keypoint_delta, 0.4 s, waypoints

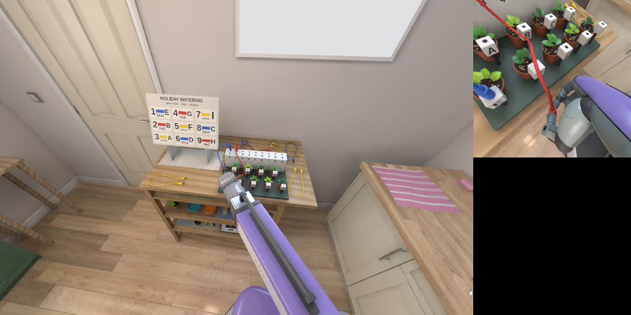R -23 733 492, -43 88 18, 89 39 24, 0, tips 18 36 104, 20 58 104, 7 32 74, -8 28 67, -16 30 58. Base. Head 18 43. Camera 1686, 0 68 74, 100 0 0

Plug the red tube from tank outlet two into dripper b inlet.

R540430532494495506493494511t501512493i502486490m500500497r500500498l500500499 B500500500
